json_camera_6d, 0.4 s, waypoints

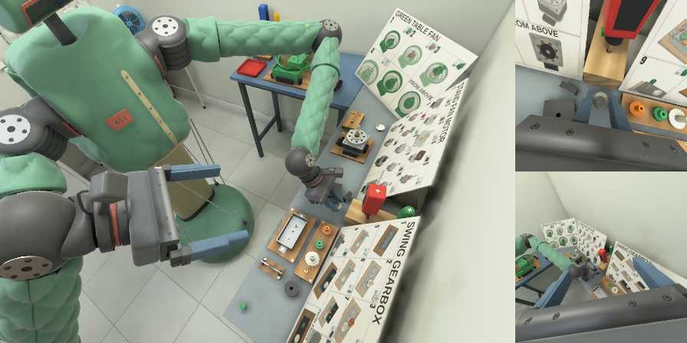R -49 43 350, 88 -10 46, 38 72 -58, 110. L 259 107 803, 65 65 40, -51 76 -40, 28. Camera 824, -18 -55 -81
{"right": {"position": [-0.049, 0.043, 0.350], "rotation": [0.272, -0.684, -0.677, 0.384, 0.722, -0.575], "gripper": 0.110}, "left": {"position": [0.259, 0.107, 0.803], "rotation": [0.562, -0.053, -0.825, -0.513, 0.760, -0.399], "gripper": 0.028}}

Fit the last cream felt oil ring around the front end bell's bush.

{"right": {"position": [-0.049, 0.042, 0.350], "rotation": [0.272, -0.684, -0.677, 0.384, 0.722, -0.576], "gripper": 0.110}, "left": {"position": [0.302, -0.044, 0.808], "rotation": [0.590, -0.097, -0.802, -0.455, 0.780, -0.430], "gripper": 0.028}}
